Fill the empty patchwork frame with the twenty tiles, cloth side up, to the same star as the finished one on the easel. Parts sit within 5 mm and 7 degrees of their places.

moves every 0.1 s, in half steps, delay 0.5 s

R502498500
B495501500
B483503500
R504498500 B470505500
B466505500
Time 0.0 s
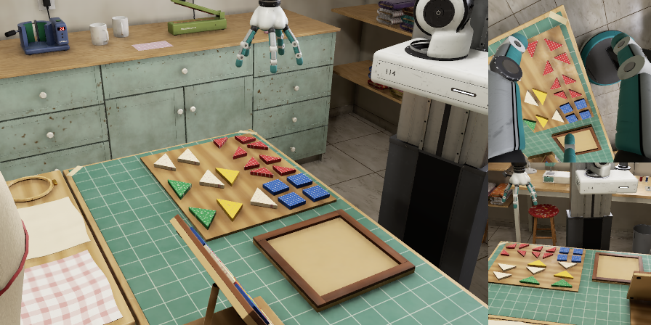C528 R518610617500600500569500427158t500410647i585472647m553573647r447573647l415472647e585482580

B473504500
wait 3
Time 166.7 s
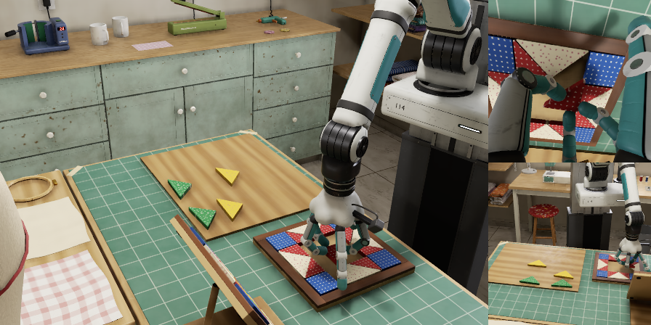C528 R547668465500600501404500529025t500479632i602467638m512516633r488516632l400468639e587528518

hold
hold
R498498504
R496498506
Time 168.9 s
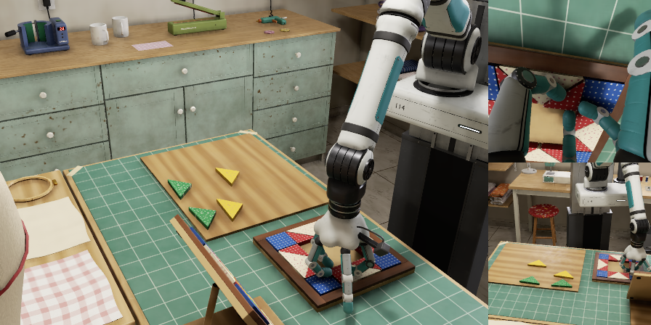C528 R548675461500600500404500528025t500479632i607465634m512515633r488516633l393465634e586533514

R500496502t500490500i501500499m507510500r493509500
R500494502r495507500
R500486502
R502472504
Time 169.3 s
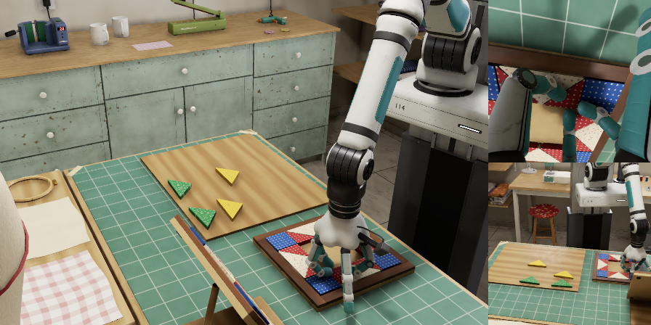C528 R548675461500600500404500528024t500479633i612463630m511516633r488516632l388463630e586533514

R486460516500506500500
R458450536500520500500
R430456555500542498500
R415474569500566498500
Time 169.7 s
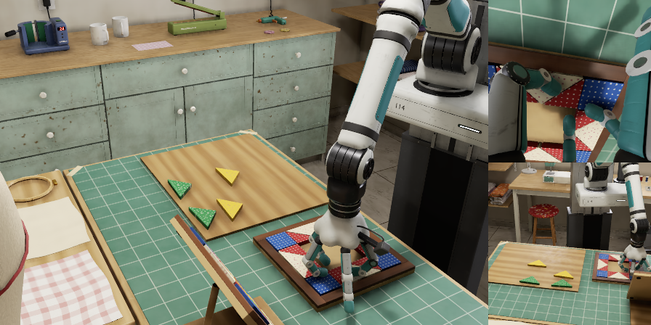C528 R548674461500600500404500528045t500469633i611464631m518525633r482525632l387463629e586532514

R407490577500584500500
R405498579500592500500
R405500579500594502500
R403498579502594502500
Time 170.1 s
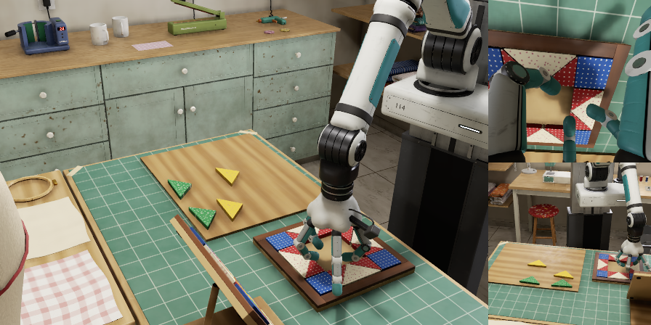C528 R540665468500600500410500543046t500469633i611464631m518525633r482525632l387463629e585527521

R405498579502596500500
R405498577500596500500
R405498577500594502500
R405498579500594502500
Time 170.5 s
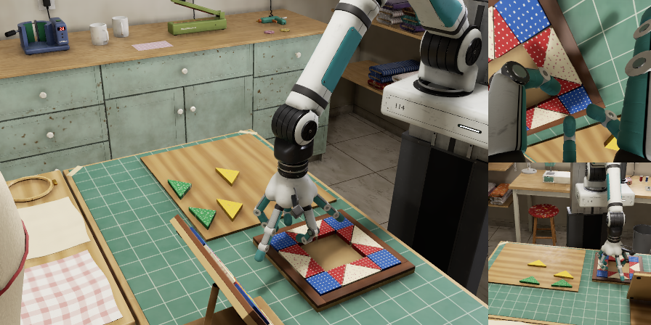C528 R519664484500600499454501589046t500469633i611464631m518525633r482525632l387463629e575529529

R409504575500594500500
R415514569500590500500
R432520557502576502500
R456520538502552502500
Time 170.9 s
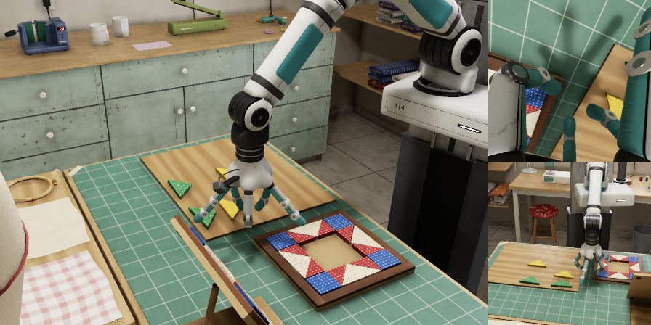C528 R499664500500600500523500597046t500469633i611464631m518525633r482525632l387463629e565533537

R480514518500530502500
R494506506
R500498500
hold
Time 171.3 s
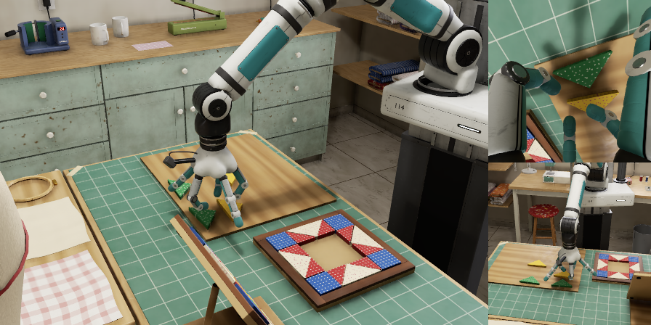C528 R480667515501600500578500563047t500469633i611464631m518525633r482525632l387463629e556542544

hold
hold
hold
R504498500
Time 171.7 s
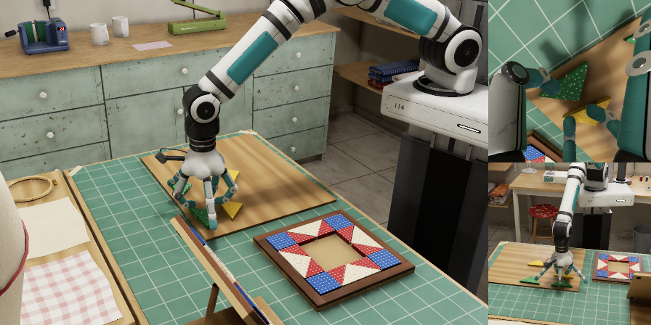C528 R477669517500600500585500552047t500469633i611464631m518525633r482525632l387463629e554544545

hold
R504496500
hold
R502498500
R502502500
R502516500
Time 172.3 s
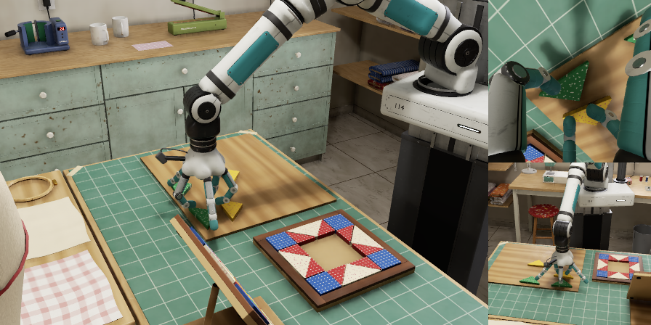C528 R478669517500600500585500552047t500469633i611464631m518525633r482525632l387463629e554544544

R502532502
R502536502
R500528502500498500500
R502518500
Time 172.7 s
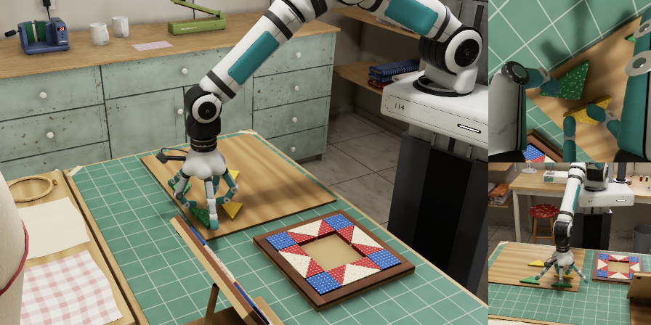C528 R478669517500600500585500553047t500469633i611464631m518525633r482525632l387463629e554544544

R502510502
R502504500
hold
R502498500
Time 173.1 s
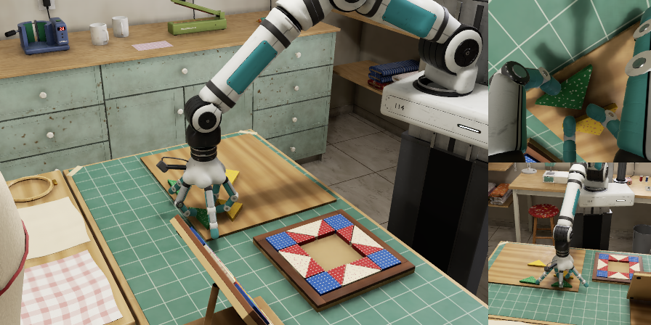C528 R478675517500600500585500553047t500469633i611464631m518525633r482525632l387463629e553547544

hold
Rt500501500m499498500r501499500
R502498502t500504500m497496500r503496500
Rm497496500
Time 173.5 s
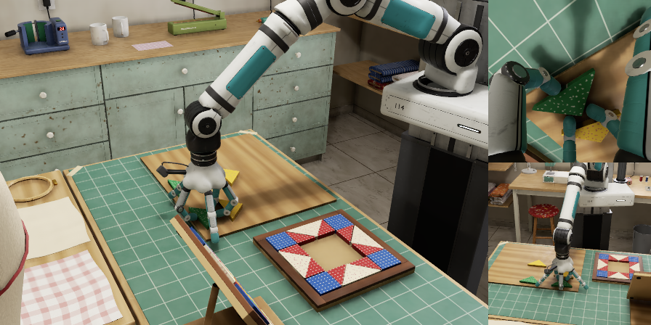C528 R478678516500600500585500553047t500469633i611464631m518525633r482525632l387463629e552549543

Rm497496500r503496500
Rt500503500m497496500r503496500
Rt500502499m499499499r501500500
Rt500504498i499500500m499498498r501499499l502501502
Ri498501502r501499498l504502504
R502496500i497501503l505502505
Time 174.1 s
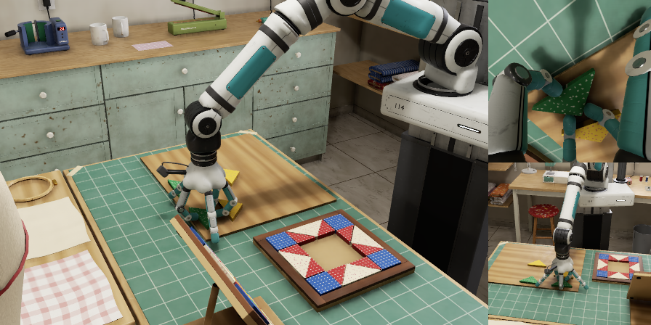C528 R478678517500600500585500553039t500472633i611464631m516522633r484522632l387463629e552549543

R502482500t500502499i498501502l505502504
R508462498
R532440484500490500500l503501502
R564432466500478500500i499500501l505501504
R594450447500458500500m498498499l506502504
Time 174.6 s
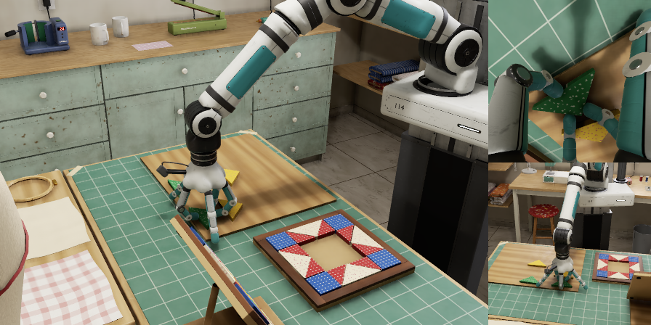C528 R478677517500600500585500553038t500473632i608465634m516522633r484522632l390464632e552549543

R614476437502440500500
R623494433502432500500
R623498431500428500500
R623498433498426498500
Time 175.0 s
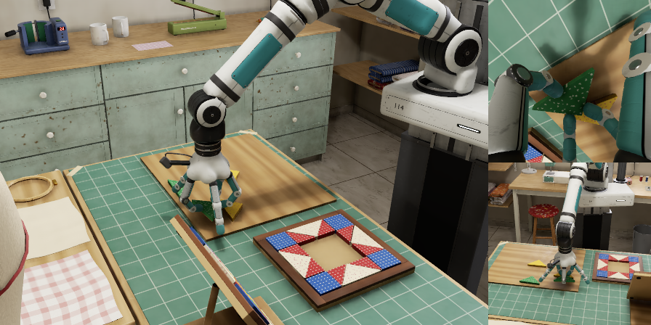C528 R484667513500600500580500560038t500473633i606466635m516522633r484522632l395466636e558539543

R623498433500426498500
R621498433500428498500
R619500433500428498500
R614512437498430498500
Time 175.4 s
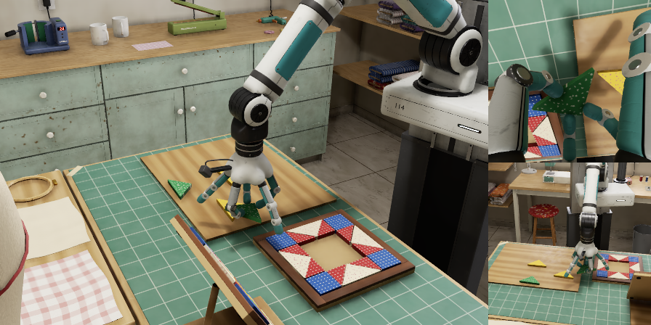C528 R506664500499600501550500587038t500473633i606465635m516522633r484522632l400468639e568530538

R602524445498434498500
R570528463500450498500
R540526480500468498500
R516516494
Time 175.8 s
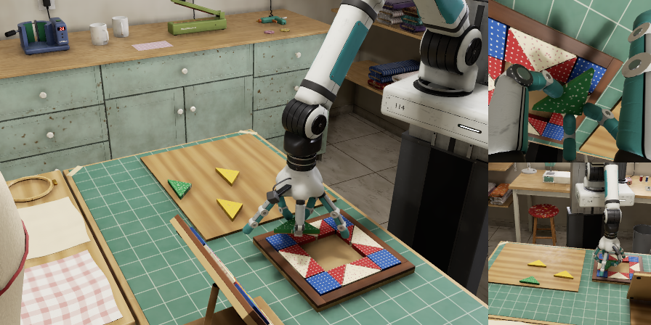C528 R536664484499600501490499600038t500473633i606465635m516522633r484522632l400468639e583523529

R504504500498496500500
hold
hold
hold
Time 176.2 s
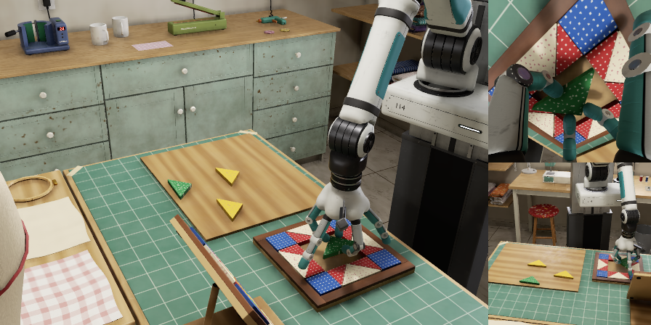C528 R552670475500600501454499589038t500473633i606465635m516522633r484522632l400468639e589524522

hold
R498498504
R496498504m497499498r502499499
R498498504
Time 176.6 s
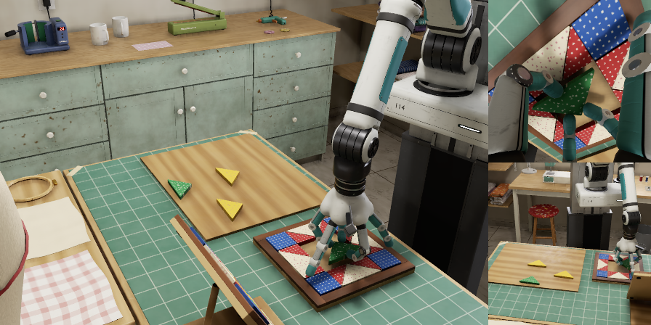C528 R552670474500600500452500588038t500473633i606465635m516522633r484522632l400468639e589525521

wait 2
Rm498499499
R500502502l499500500
R500508504t500501499i501500499l498499499
R500512504m499499500r501500500l497499498
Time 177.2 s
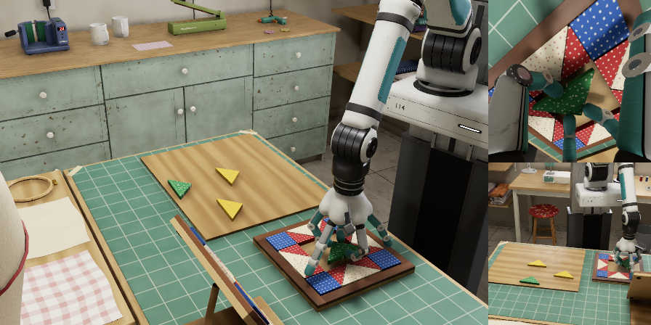C528 R552670475500600500452500588038t500473633i606465635m515522633r484522632l400468639e589525521

R500514502t500501500i502499498l497499497
R500510502i501500499l496499497
R500506502l496499497
R500504502l496499498
R500504500i501500499l497499498
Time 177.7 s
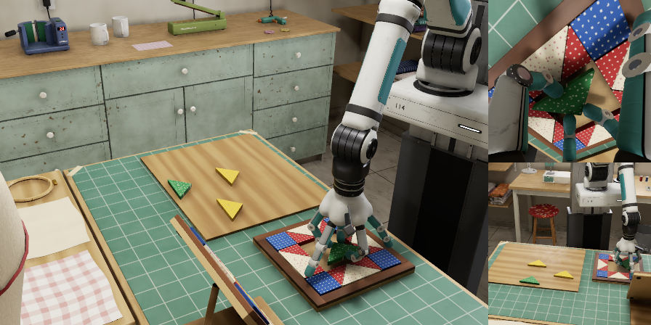C528 R552672475500600500452500588038t500473632i606466635m515522633r484522632l399467638e588526521

R500502500
R500500502i501499499
Rt500500499i501499499m500499499l499499499
hold
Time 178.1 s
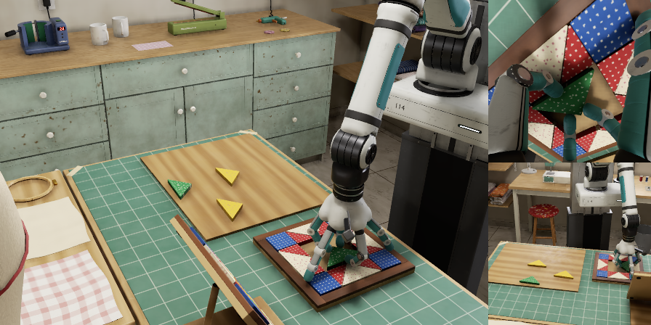C528 R552674475500600500452500588038t500473633i607465634m515522633r484522632l395466636e587527520

hold
hold
R500496502t500500501m500500501l500501500
R500494502m500501500r499501500
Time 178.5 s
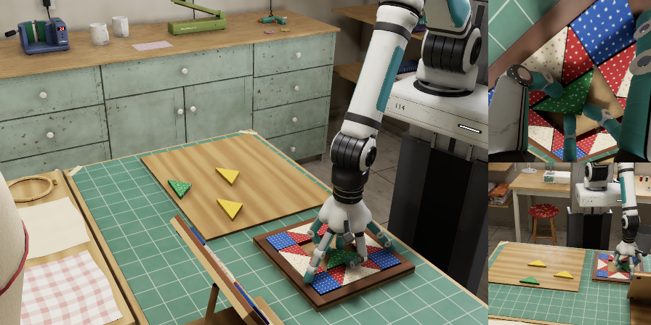C528 R552675474500600500452500588038t500473633i608465633m515522633r485522632l392465634e587527519

R500492502t500499500m501502500
R500480504t500496500i502500498m503504500r497504500l498499498
R496466508i503499497r497503500l497498497
R474454526500510500500t500497500i504499497m502502500l497498497
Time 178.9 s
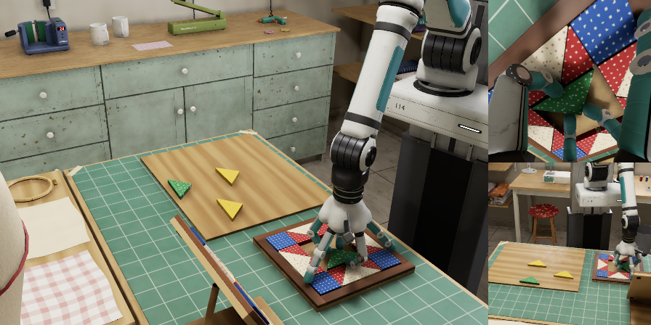C528 R552675474500600500452500588038t500473632i608465633m515522633r485522632l391464633e587527519

R446452548500524500500l497499498
R423466571500544500500
R411484581500560500500l499500499
R407496585500570500500
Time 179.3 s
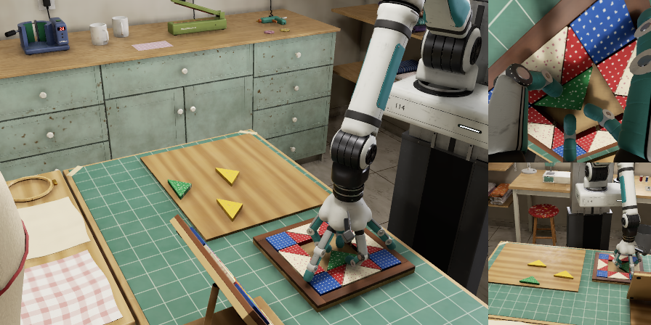C528 R552672474500600500452500588043t500470633i609465632m517524633r483524632l391465632e588525521

R407498585500576500500l498499498
R407498585500576500500
R407498585502576500500
R409500583502576500500l499500499
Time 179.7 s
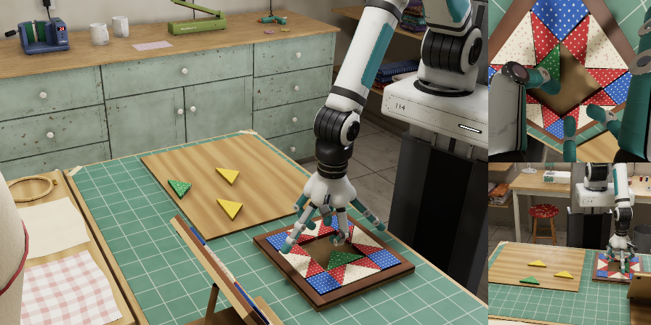C528 R539664485500600500474500597047t500469633i613463629m518525633r481526632l388464630e584521531

R409500581500574502500
R413508579500572502500
R423516571502568502500
R446520550502552500500
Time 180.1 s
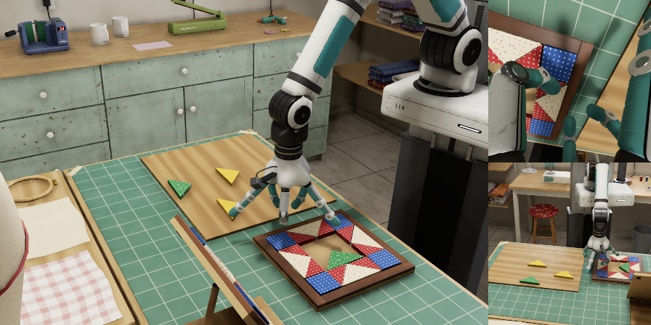C528 R519664503501600499529500596047t500468633i613463630m518525633r481526632l387463629e574524539

R468518528500532502500
R488510512500514502500
hold
hold
